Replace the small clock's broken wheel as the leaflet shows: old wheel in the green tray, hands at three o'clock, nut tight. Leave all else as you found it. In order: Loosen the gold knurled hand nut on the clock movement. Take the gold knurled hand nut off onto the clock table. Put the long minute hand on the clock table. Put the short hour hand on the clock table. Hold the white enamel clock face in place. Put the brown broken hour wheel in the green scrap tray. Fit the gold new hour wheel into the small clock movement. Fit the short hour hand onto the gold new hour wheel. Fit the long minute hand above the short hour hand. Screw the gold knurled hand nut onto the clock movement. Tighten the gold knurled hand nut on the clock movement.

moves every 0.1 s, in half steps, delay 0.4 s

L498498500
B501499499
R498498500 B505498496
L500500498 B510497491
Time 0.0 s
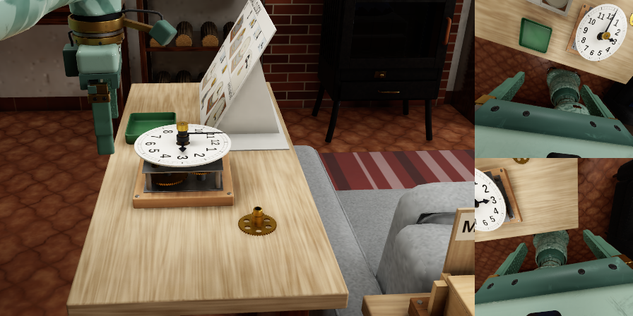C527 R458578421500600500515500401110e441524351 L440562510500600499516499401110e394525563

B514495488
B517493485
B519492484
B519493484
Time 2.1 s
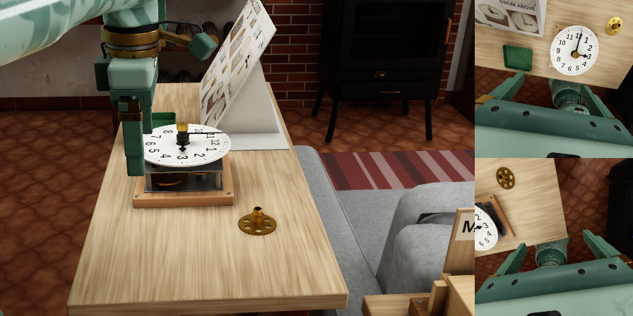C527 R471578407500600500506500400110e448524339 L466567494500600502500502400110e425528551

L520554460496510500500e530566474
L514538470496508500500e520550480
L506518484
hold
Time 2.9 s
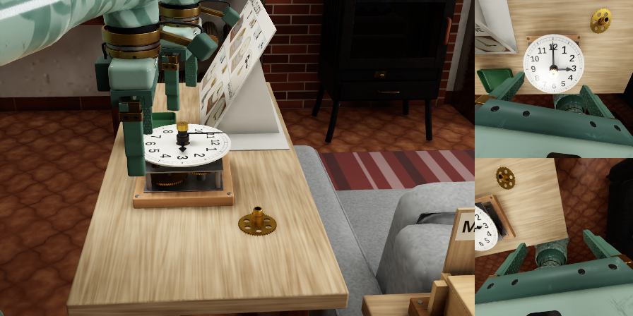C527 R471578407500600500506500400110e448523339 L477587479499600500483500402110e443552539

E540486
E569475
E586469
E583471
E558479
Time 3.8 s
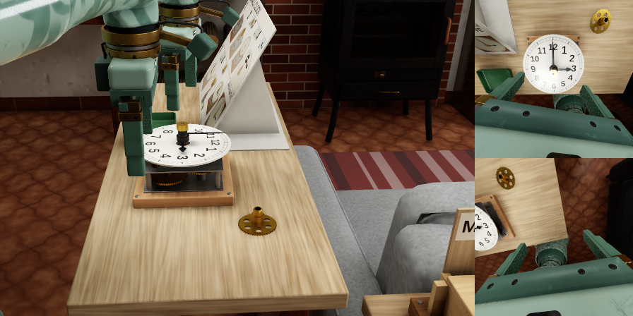C527 R471578407500600500506500400110e448523339 L477587479500600500483500401110e443552539

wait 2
L500500500498520499460
L500502500498538499460
L497504501500544500460
L497504501502546501466e501504498
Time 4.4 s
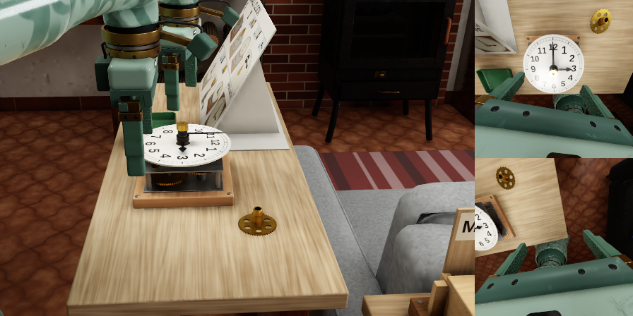C527 R471578407500600500506500400110e448523339 L477587479500600500483500401110e443552539

L498502499500546500500
L498502499500544500500e499500502
L498504499500544500500
L500502500500546500500e499502502
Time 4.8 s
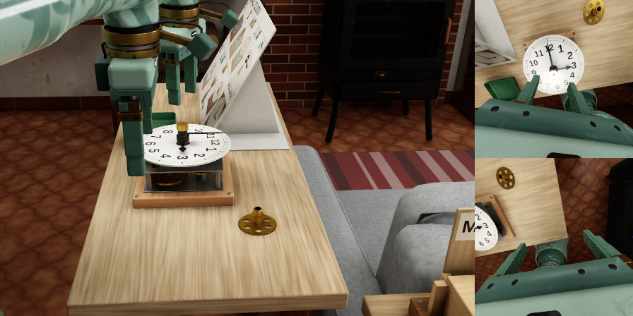C527 R471578407500600500506500400110e448523339 L477588479500600500461500408053e443555539

L498502499500550500500
L497502501500554500500e500500500
L497504501500562500500
L498506499500570500500e500502500
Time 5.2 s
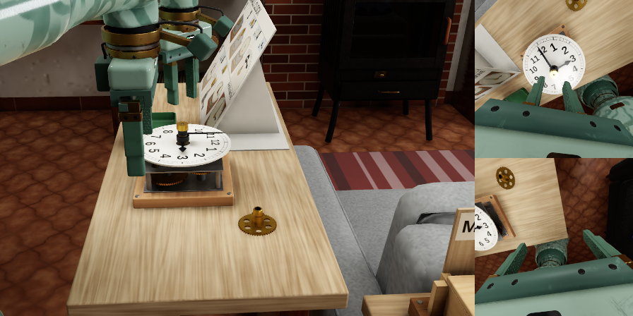C527 R471578407500600500506500400110e448524339 L477589479500600500432500427036e443555539

L498506499500576500500
L499504502500576500500e497504503
L498506499500574500500
L498506499500574500500e500508500
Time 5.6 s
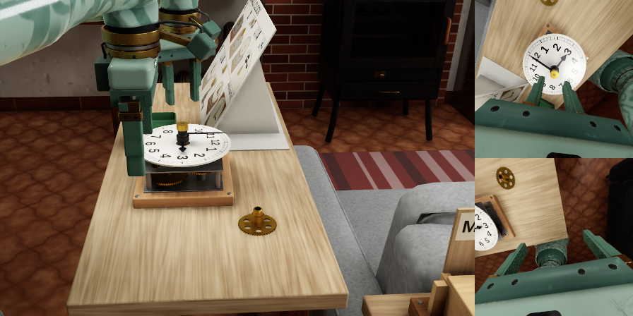C527 R471578407500600500506500400110e448524339 L477589479500600500408500461036e443556539

L498506499500574500500e499504502
L499504502500576500500
L497504501500576500500e500506500
L498506499500574500500e499500502
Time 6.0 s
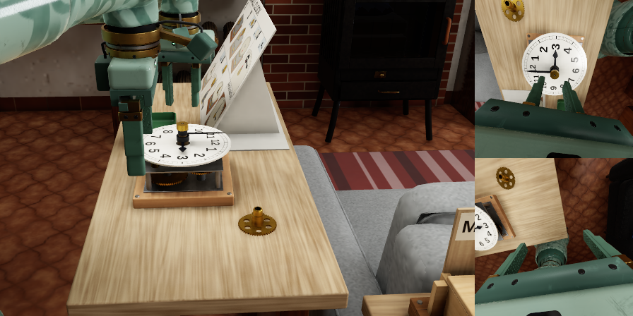C527 R471578407500600500506500400110e448523339 L477591479500600500402500518036e443558539

L500506500500574500500
L499504502500574500500e499504502
L497506501500574500500e499500502
L498506499500576500500e500504500
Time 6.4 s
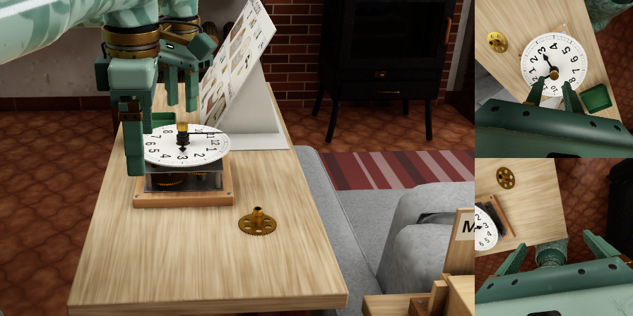C527 R471578407500600500506500400110e448523339 L476592479500600500427500569036e443559539

L498506499500574500500e501504498
L498504499500576500500
L497504501500576500500e498508499
L497506501500574500500e497504501
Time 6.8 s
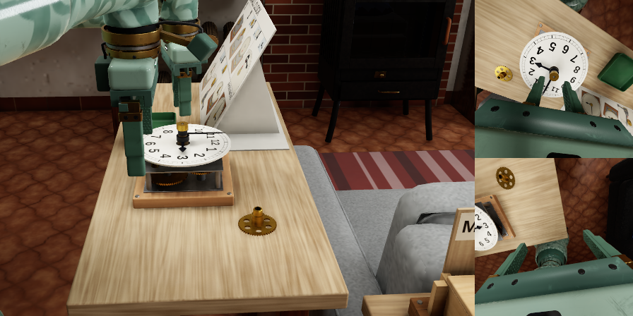C527 R471578407500600500506500400110e448524339 L476594479500600500476500597036e443560539

L497506501500574500500e499504502
L500506500500576500500e500506500
L500504500500572500500
L498504499500572500500e498508499
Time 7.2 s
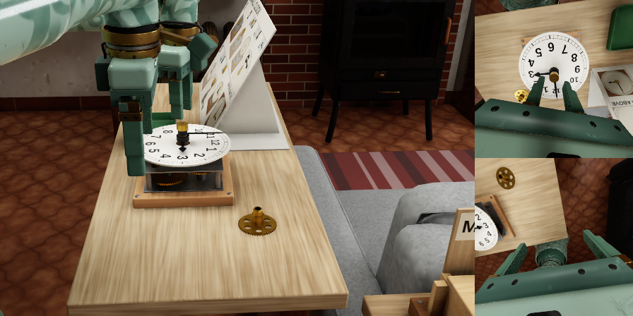C527 R471578407500600500506500400110e448523339 L476595479500600500533500594036e442562539

L498504499500562500500
L500504500500554500500
L498504499500550500500
L497504501500550500500
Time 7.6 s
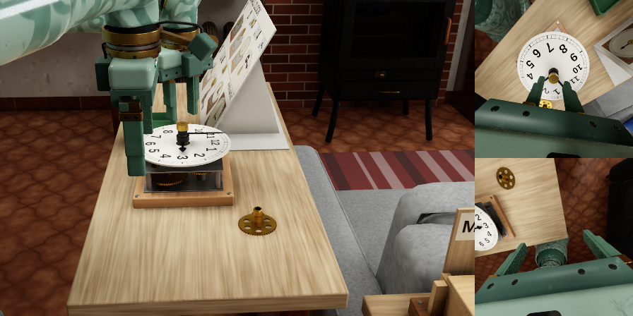C527 R472578407500600500506500400110e448523339 L476597479500600501579500562036e442564539

L497502501500550500500
L498504499500550500500
L498504499500550500500
L500506500500548500500
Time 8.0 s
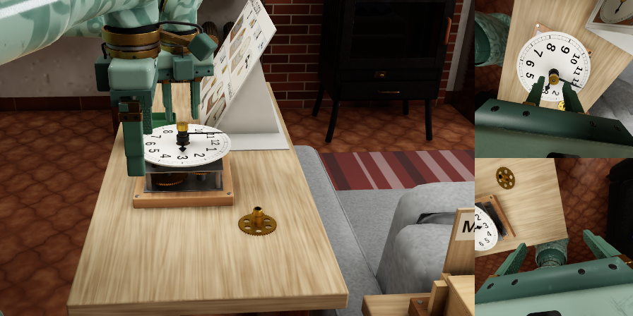C527 R471578407500600500506500400110e448523339 L476598479500600500598499522036e442567538

L500514500502528501500
L498524499
L498518499500500500500
hold
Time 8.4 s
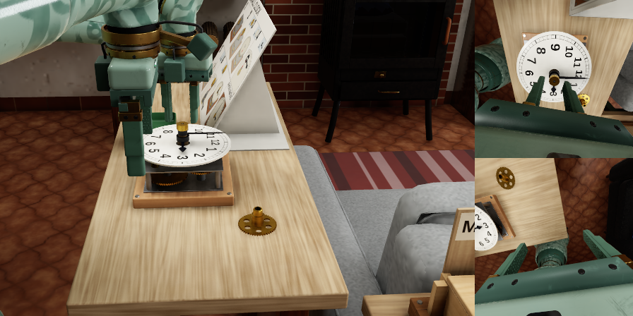C527 R471578407500600500506500400110e448523339 L476599479501600500599499483036e442571537

L499498502500500500500
hold
L498498499500500500464
hold
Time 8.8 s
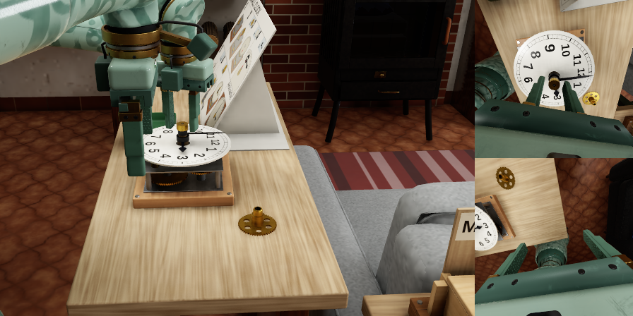C527 R471578407500600500506500400110e448523339 L476603479500600500596500471036e441575536

hold
hold
L497500501500492500500
L497500501500456500500
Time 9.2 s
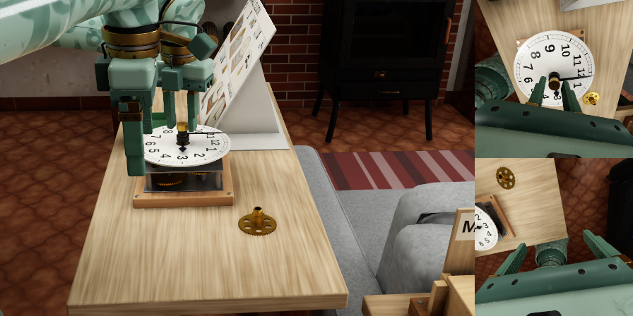C527 R471578407500600500506500400110e448523339 L476602479501600500596500471021e441575536

L497500501500416500500
L497498501500396500500
L497498501500392500500
L497498501500392500500
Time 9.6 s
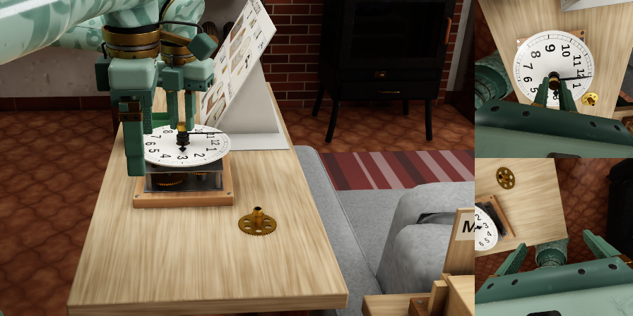C527 R471578407500600500506500400110e448523339 L476602479501600500597499477020e441575536

L497498501500392500500e500468509
L497498501500392500500
L497498501500392500500
L497498501502392501500
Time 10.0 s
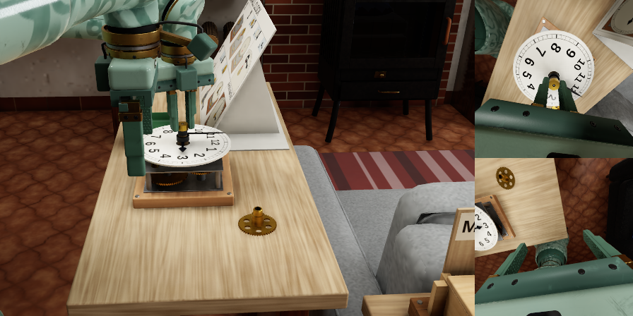C527 R471578407500600500506500400110e448523339 L476602479500600500586500551020e441568539

L497498501502394501500
L497498501500394500500
L497498501501392498500
L497496501501394498500
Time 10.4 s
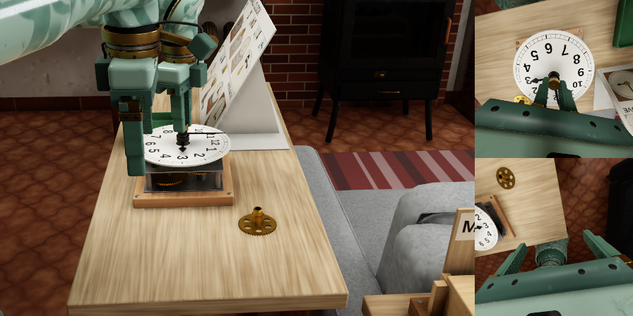C527 R471578407500600500506500400110e448523339 L476603479500600500522500598020e441561541

L497496501500394500500
L497496501500394500500
L497496501500396500500
L498496499500392500500
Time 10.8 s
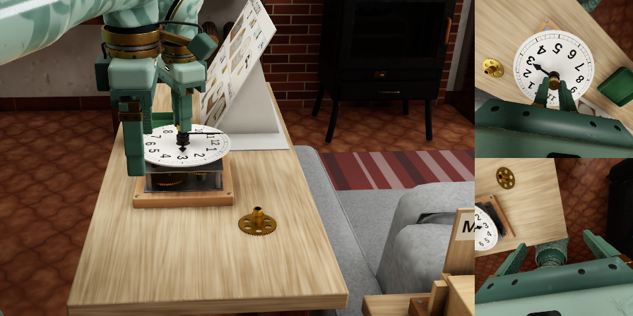C527 R471578407500600500506500400110e448523339 L476603479500600500445500583020e441553542

L498496499500394500500
L498496499501394498500
L499496502501396498500
L499496502501392498500
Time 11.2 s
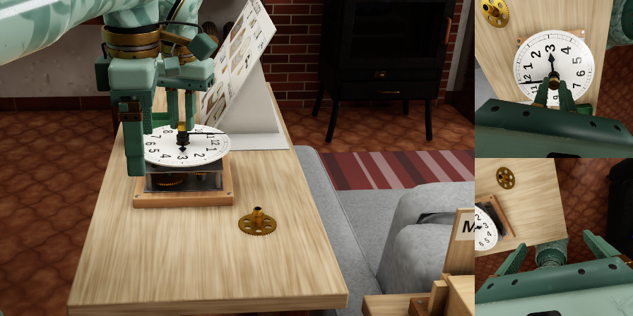C527 R471578407500600500506500400110e448523339 L476603479500600500402500518020e440546542

L499496502501394498500
L500496500499394497500
L500496500499394497500
L499494502501394498500
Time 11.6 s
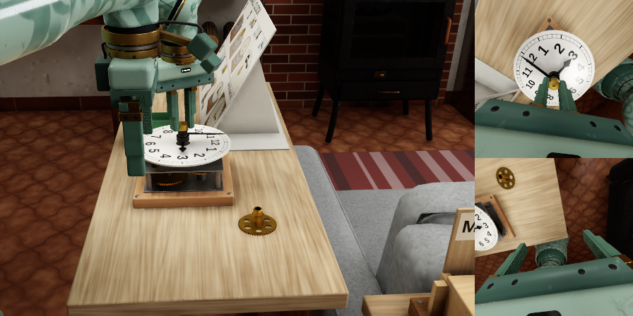C527 R471578407500600500506500400110e448523339 L476603479500600500419500441020e439539541

L499494502501394498500
L499494502501396498500
L501494503501394498500
L501494503501394498500
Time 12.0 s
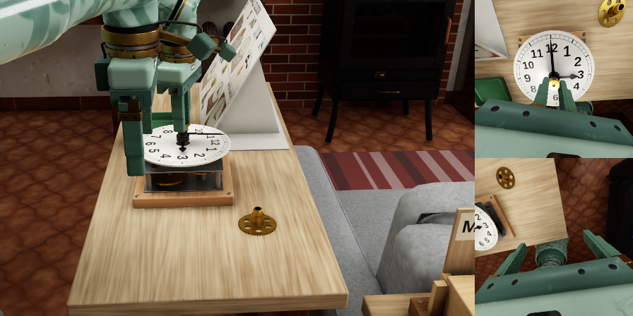C527 R471578407500600500506500400110e448523339 L476603479500600499488499401020e439532539

L501494503501394498500
L501494503501394498500
L501494503501402498500
L501494503501440498500
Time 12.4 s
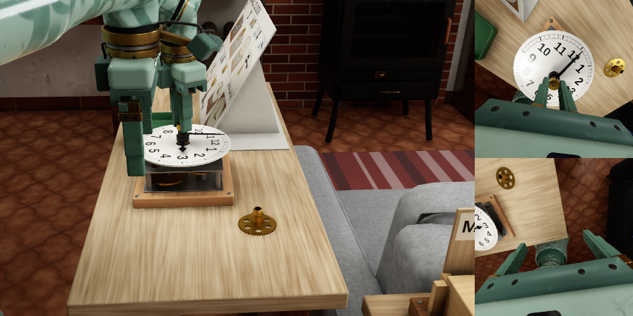C527 R471578407500600500506500400110e448523339 L476603479500600500563500422020e438524535

L501494503501480498500
hold
hold
L497498501500500500500
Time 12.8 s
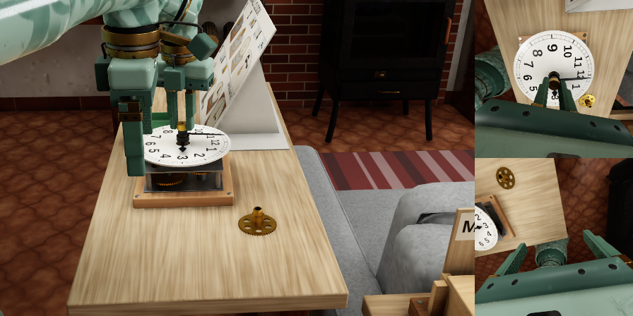C527 R471578407500600500506500400110e448523339 L476603479499600500599501485020e436517530

hold
hold
hold
L497498501500500500500
hold
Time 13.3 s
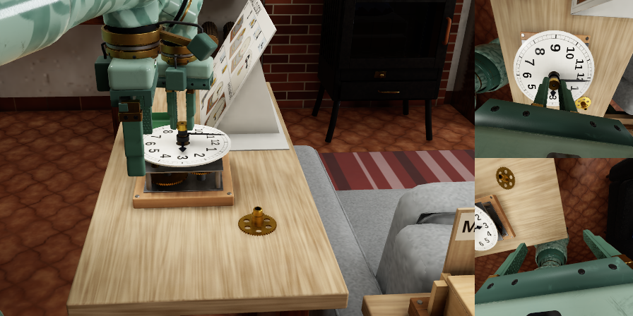C527 R471578407500600500506500400110e448523339 L476603479499600500599501490020e436516530

hold
hold
L497498501500502500511
hold
hold
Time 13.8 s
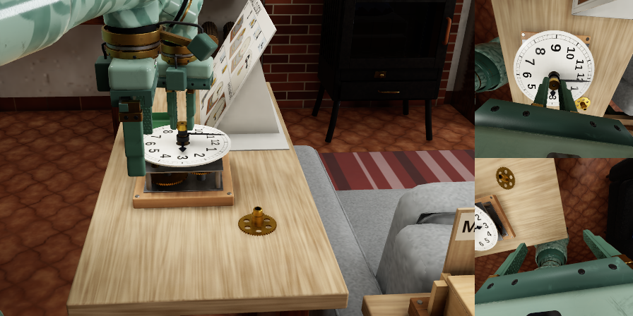C527 R472578407500600500506500400110e448523339 L476603479499600499600501491020e436516530

hold
L501500498501512498500
L500498500501552498500
L499496502500590500500
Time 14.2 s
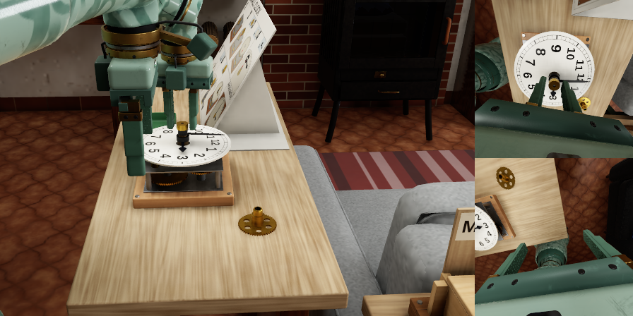C527 R471578407500600500506500400110e448523339 L476603479499600499600501491031e436516530

L501496503502604501500
L500498500502604501500
L498500499500604500500
L498500499499606502500
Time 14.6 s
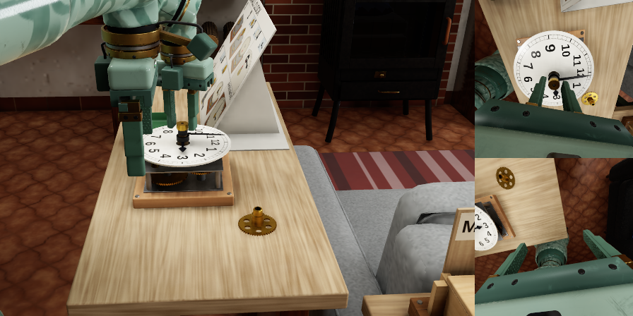C527 R471578407500600500506500400110e448523339 L476602479500600500593500464031e436517531

L499500502502604501500
L500500500502604501500
L498498499499604502500
L498498499499606502500
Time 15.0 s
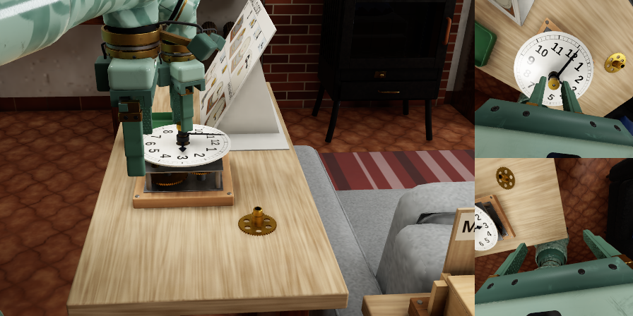C527 R471578407500600500506500400110e448523339 L476602479500600500538499408031e437525536

L498500499500606500500
L498500499502604501500
L498500499502606501500
L498500499500604500500
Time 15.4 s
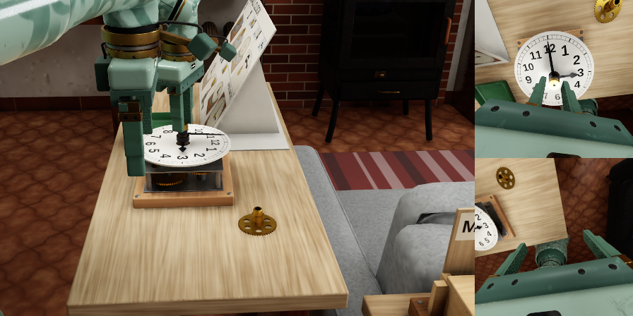C527 R471578407500600500506500400110e448523339 L476602479500600499460499408031e439533539

L499500502500604500500
L499500502500604500500
L498500499500606500500
L498500499502606501500
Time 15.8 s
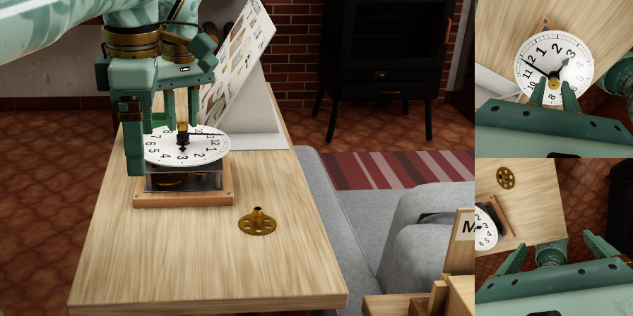C527 R471578407500600500506500400110e448523339 L476602479499600500406499466031e440540541

L498498499502604501500
L498498499499606502500
L498500499499606502500
L498500499500606500500
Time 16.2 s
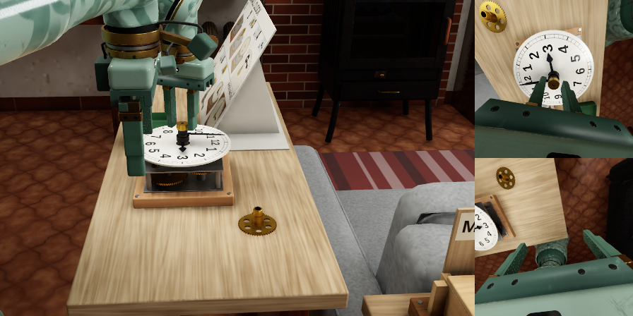C527 R471578407500600500506500400110e448523339 L476602479500600500410500543031e440548542

L498500499500606500500
L500500500500604500500
L500500500500606500500
L498500499500604500500
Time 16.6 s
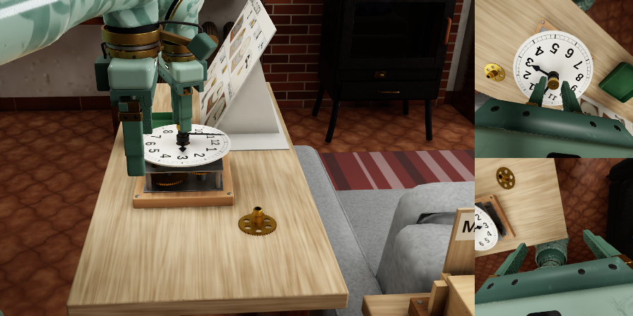C527 R471578407500600500506500400110e448523339 L476602479499600500470500595031e441554541

L498500499500606500500
L498500499502604501500
L498500499502604501500
L500500500500606500500e499540488
